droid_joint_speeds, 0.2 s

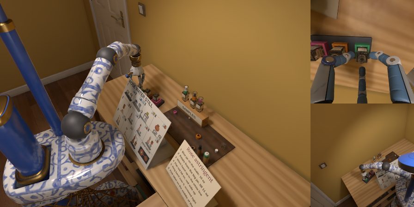R joints -55 62 0 56 1 61 -40, 415 505 102, 0 0 -100, -8 100 0, 43, tips 0 -29 147, 24 14 147, -27 16 147. Torso joints 570. Base. Camera 217 -645 978, 19 71 -68, 96 -29 -4

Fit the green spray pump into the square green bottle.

[0.00, 0.00, 0.00, 0.00, 0.00, 0.00, 0.00, 0.65, 0.000, 0.000, 0.000, 0.000, 0.000, 0.000, 0.006, -0.001, 0.000, 0.000, 0.000, 0.000, 0.00]
